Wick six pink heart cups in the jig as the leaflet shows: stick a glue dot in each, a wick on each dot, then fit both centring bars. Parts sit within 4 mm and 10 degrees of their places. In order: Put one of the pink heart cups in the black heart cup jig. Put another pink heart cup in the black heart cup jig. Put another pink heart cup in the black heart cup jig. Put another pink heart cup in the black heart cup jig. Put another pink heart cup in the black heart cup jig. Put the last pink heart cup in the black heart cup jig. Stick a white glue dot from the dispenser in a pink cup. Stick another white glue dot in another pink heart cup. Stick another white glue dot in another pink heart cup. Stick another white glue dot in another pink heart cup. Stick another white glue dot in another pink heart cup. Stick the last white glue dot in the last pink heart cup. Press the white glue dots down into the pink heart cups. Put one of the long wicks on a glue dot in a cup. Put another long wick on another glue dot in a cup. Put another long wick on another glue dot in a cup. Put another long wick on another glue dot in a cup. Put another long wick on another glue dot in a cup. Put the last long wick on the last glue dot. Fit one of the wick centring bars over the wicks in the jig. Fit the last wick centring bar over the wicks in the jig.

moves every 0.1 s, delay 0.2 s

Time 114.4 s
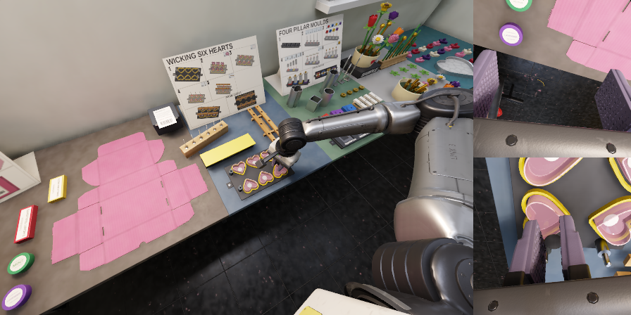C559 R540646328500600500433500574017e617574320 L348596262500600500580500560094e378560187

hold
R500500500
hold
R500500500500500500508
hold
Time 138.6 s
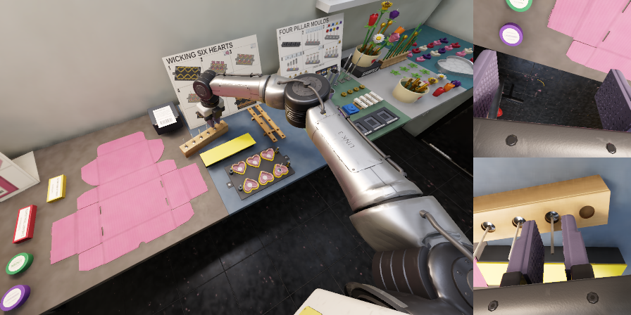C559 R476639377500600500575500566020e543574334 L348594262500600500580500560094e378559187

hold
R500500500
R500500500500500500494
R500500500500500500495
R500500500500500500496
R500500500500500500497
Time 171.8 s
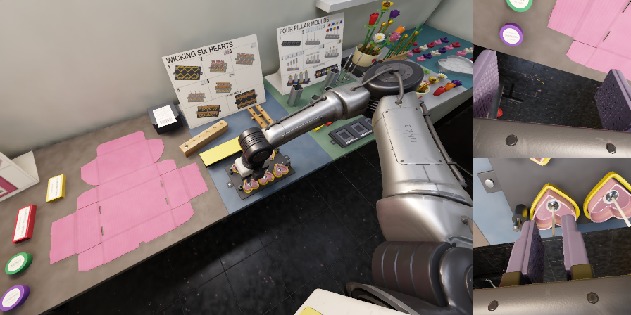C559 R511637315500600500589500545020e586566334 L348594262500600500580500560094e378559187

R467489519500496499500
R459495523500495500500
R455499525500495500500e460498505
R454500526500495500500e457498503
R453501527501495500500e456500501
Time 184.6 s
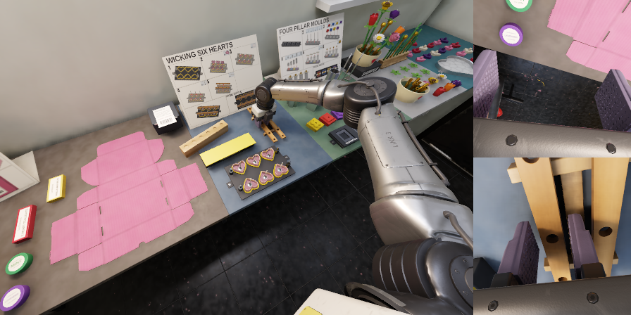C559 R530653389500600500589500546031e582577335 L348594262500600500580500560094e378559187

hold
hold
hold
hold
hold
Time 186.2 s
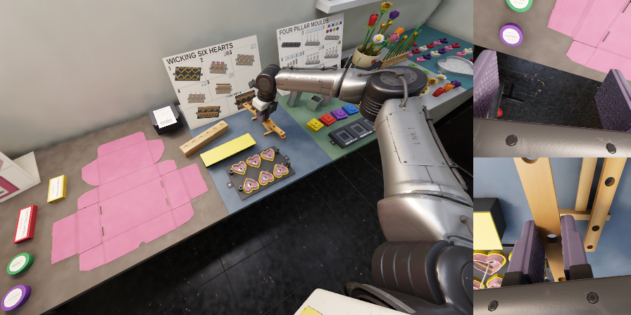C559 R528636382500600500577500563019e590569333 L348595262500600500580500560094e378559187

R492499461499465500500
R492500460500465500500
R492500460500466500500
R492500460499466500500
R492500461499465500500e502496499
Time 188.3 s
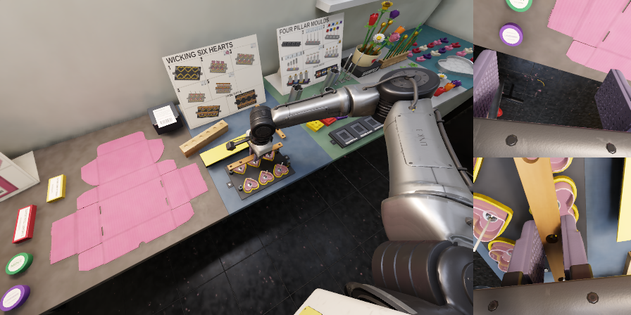C559 R519643338500600500455500589019e595569331 L348594262500600500580500560094e378559187

R500511500
R500510500
R500506500
hold
hold
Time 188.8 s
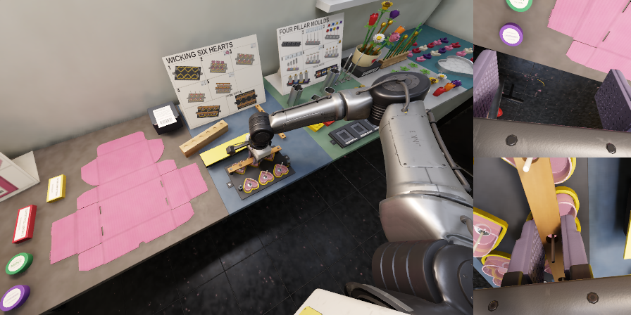C559 R519648338500600500455500589019e594572332 L348594262500600500580500560094e378559187

R500501500500500500513
hold
hold
hold
hold
hold
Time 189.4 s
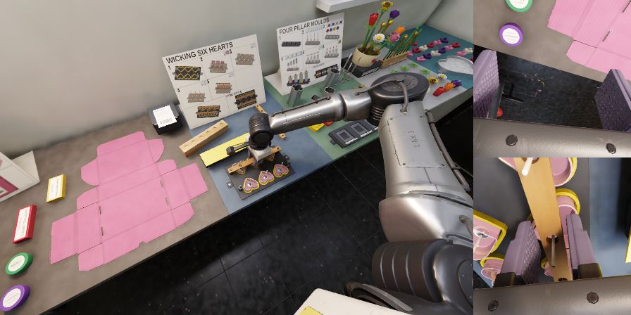C559 R519649338500600500455500589032e594572332 L348594262500600500580500560094e378559187

R500493500
R500480500e504489499 Le500499500
R501473501
R502474503500501500500
R503482507500505500500
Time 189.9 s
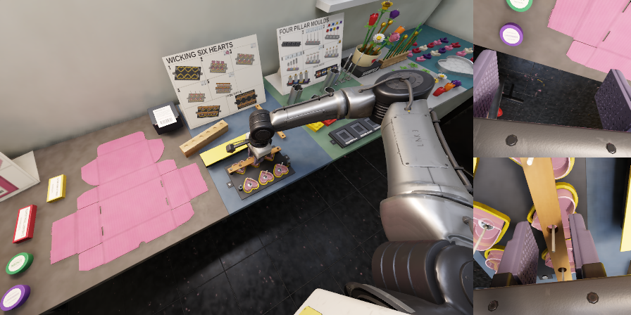C559 R519644338500600500455500589032e595570332 L348594262500600500580500560094e378559187

R504491512500511500500
R507496521500518500500
R511499530500525500500
R514500537500530500500
R515500540500532500500e502498499
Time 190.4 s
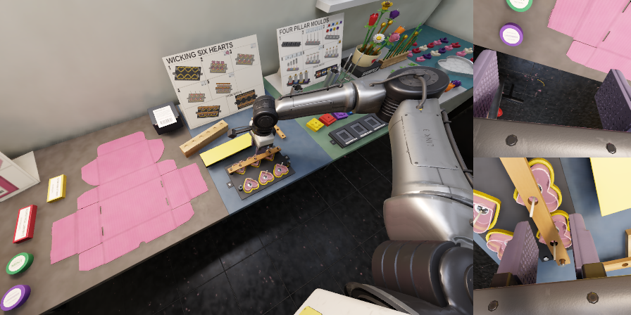C559 R521638345500600500474500596032e598567330 L348594262500600500580500560094e378559187

R516500540500532500500
R515500540500532500500
R515500540500532500500
R515500540500533500500
R515500540501533499500
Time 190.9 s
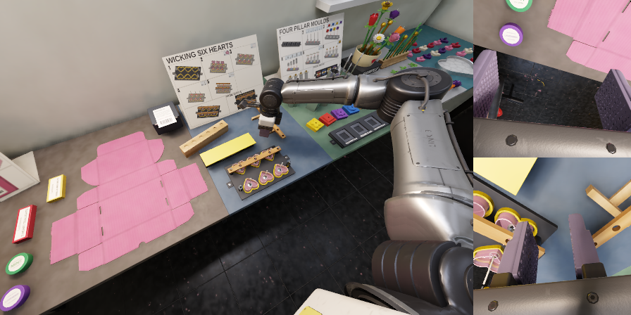C559 R530638366500600499532501595032e599568330 L348594262500600500580500560094e378559187

R515500540501532499500e489501504
R514500538501530500500e488500504
R512501533500527500500e487501504
R509504525500521500500e487502504
R506508517501514500500e491504503
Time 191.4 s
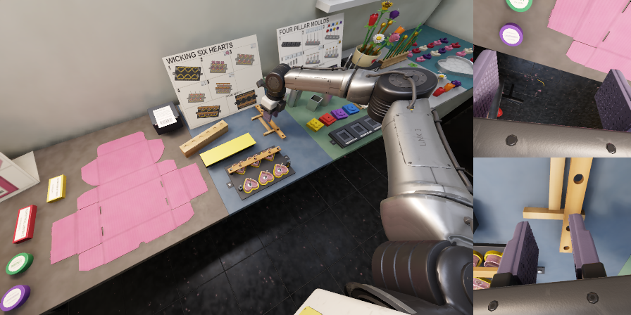C559 R538638387500600500579500561032e594569331 L348594262500600500580500560094e378559187

R504514509501507500500
R502519504500503500500
R501518501
hold
hold
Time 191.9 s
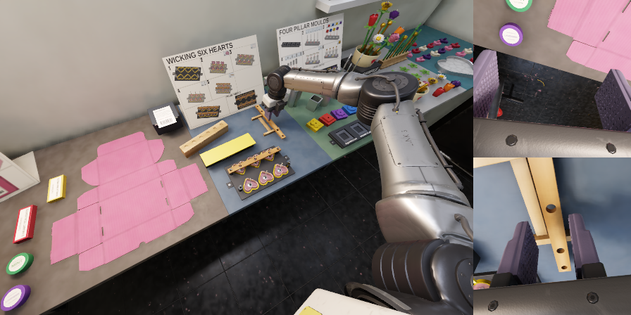C559 R540645393500600499589500545032e589572333 L348595262500600500580500560094e378559187

R500499501
hold
R499504501
R498512503501500500500
R498517504
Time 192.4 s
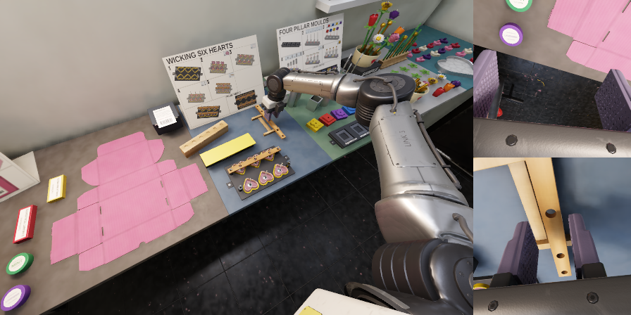C559 R540646393500600500589500545032e589573333 L348595262500600500580500560094e378559187

R499519502
R499514500
hold
R501501500
hold
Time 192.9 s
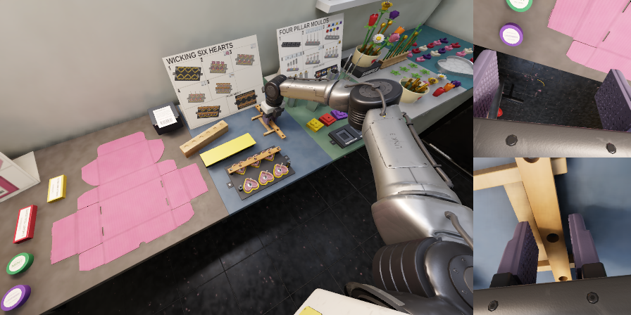C559 R539654394500600500589500545032e586577334 L348595262500600500580500560094e378559187

hold
R500500500500500500481
hold
hold
hold
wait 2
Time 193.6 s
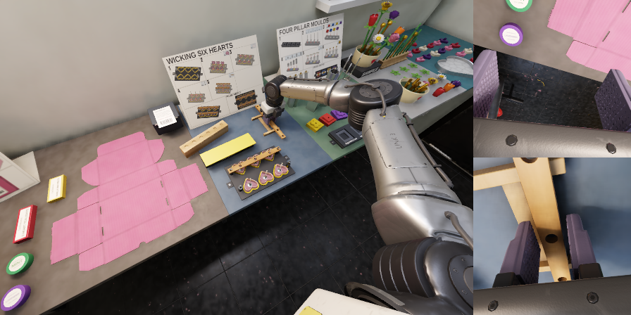C559 R540654394500600501589500545024e586577334 L348595262500600500580500560094e378559187

hold
hold
R500492500500500500490
R500479500
R499468498e508482499
R499463495
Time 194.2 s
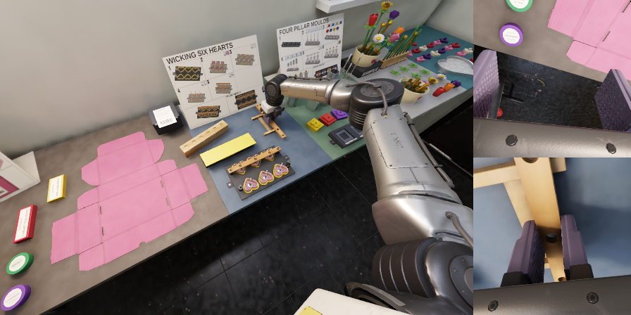C559 R540653394500600501589500545019e586577334 L348595262500600500580500560094e378559187

R498468488500495500500
R497480481499487500500
R495490470499479500500
R494497458500472500500
R492499449500469500500
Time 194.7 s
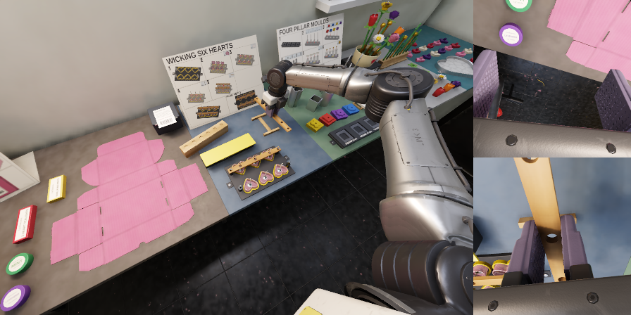C559 R539637390500600501585500553019e593569332 L348595262500600500580500560094e378559187

R492500445499467500500e521497491
R491500445499467500500e517495492
R491500446499466500500
R491501445499466500500
R492501445499467500500
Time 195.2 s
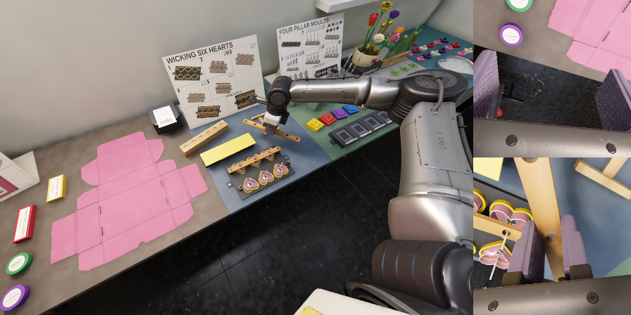C559 R534635361500600501538499593019e605567327 L348594262500600500580500560094e378559187

R491501444500466499500
R491500445500466499500
R492500449499469500500
R493501457499474500500e495498503
R495504470499482500500e493496504
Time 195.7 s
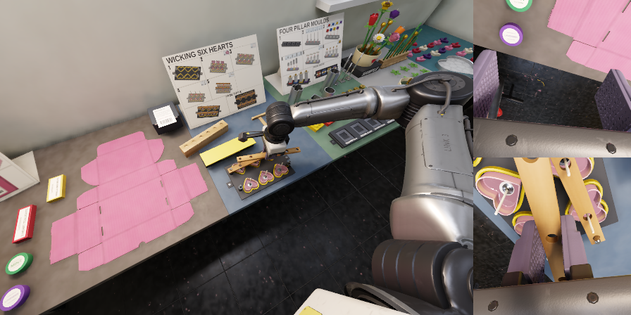C559 R529635332500600501476499597019e608568326 L348594262500600500580500560094e378559187

R497508484499490500500e494501503
R499508494500496500500e498504501
R500505498500499500500e499502501
hold
R500500501
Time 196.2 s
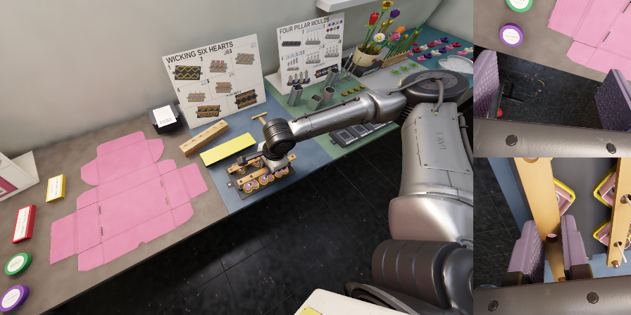C559 R527638321500600500455500589019e605567327 L348594262500600500580500560094e378559187

hold
hold
R500507500
R500514501
R500516501
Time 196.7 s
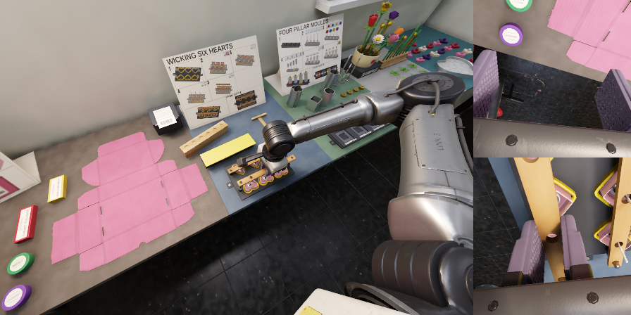C559 R528640321500600500455500589019e605569327 L348595262500600500580500560094e378560187

R500513500
R500511500
R500510500
R500510500
R500510500
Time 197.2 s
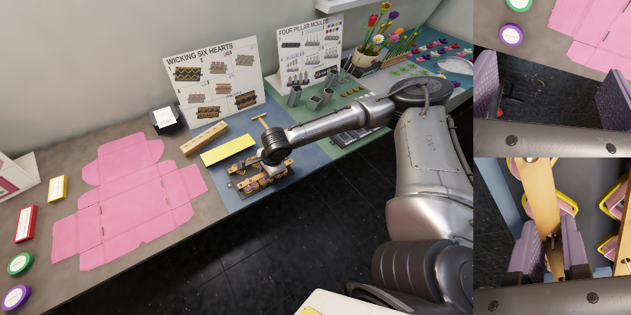C559 R528647321500600500455500589019e604572328 L348595262500600500580500560094e378560187

R500507500
hold
hold
R500501500500500500513
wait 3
R500500500
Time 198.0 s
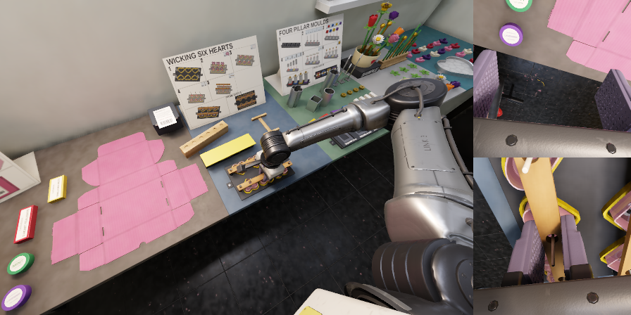C559 R527650321500600500455500589019e603573328 L348595262500600500580500560094e378560187

hold
R500493500
R500481500
R500470500
R501463500
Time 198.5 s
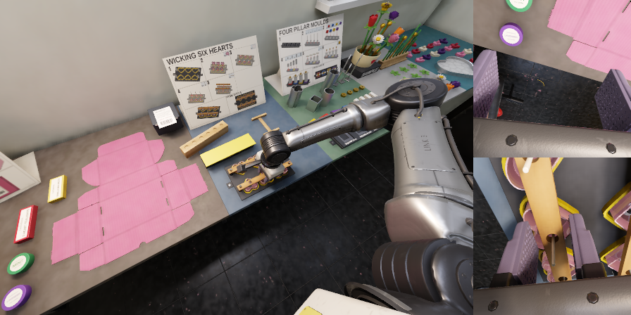C559 R527649321500600500455500589032e603573328 L348595262500600500580500560094e378560187

R504460501e512485493
R509461502e515485491
R517463504
R526466506
R535473508
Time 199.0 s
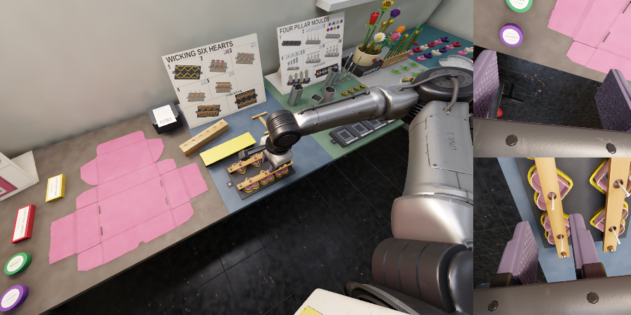C559 R529629321500600500455500589032e609565325 L348594262500600500580500560094e378559187

R543480509
R546486510
R547489510
R541491509
R531494507
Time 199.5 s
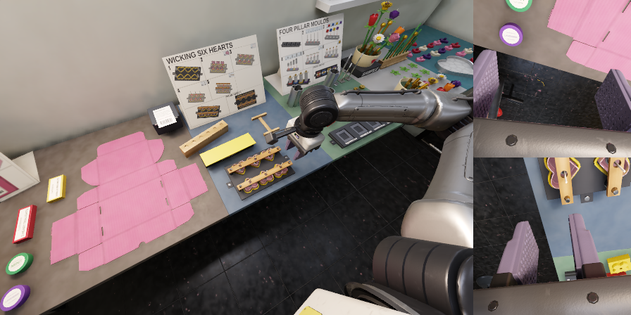C559 R546617325499600500455500589032e629569310 L348595262500600500580500560094e378559187

R519497505
R508499502
hold
R500500500
hold
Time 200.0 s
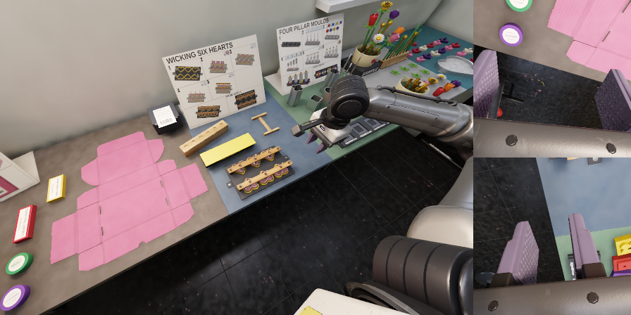C559 R563613328499600500455500589032e639574299 L348595262500600500580500560094e378559187

hold
hold
hold
hold
hold
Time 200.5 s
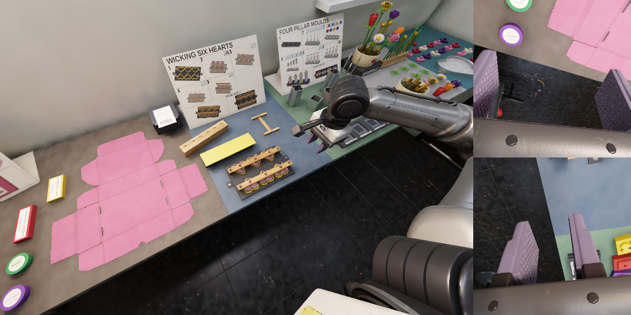C559 R563613328500600500455500589032e639574299 L348594262500600500580500560094e378559187

hold
hold
